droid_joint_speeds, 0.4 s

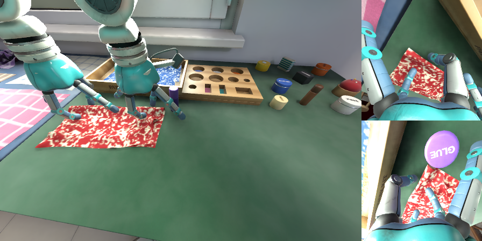R joints 108 6 -117 84 -73 47 122, 397 41 794, 7 -2 -100, -85 52 -8, 28, tips 0 -21 123, 96 0 108, 0 21 123, -95 0 109. L joints 62 51 -72 106 -108 81 49, 422 207 793, 0 0 -100, 95 -32 0, 37, tips 0 25 123, 96 0 108, 0 -25 123, -95 0 109. Torso joints 415. Base. Head -8 48. Camera 155 -11 1005, 66 -9 -74, -14 -99 0

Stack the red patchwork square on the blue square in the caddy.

[0.01, -0.01, 0.00, 0.01, 0.00, -0.01, 0.02, 0.89, 0.000, 0.016, 0.000, 0.000, 0.000, 0.000, 0.000, -0.015, -0.002, 0.000, 0.000, 0.000, -0.01, 0.01, 0.00, 0.02, 0.00, 0.00, 0.01, 0.83, 0.000, -0.016, 0.000, 0.000, 0.000, 0.000, 0.000, 0.012, -0.001, 0.000, 0.000, 0.000, 0.000, 0.000, 0.000, 0.000, 0.00, 0.00]
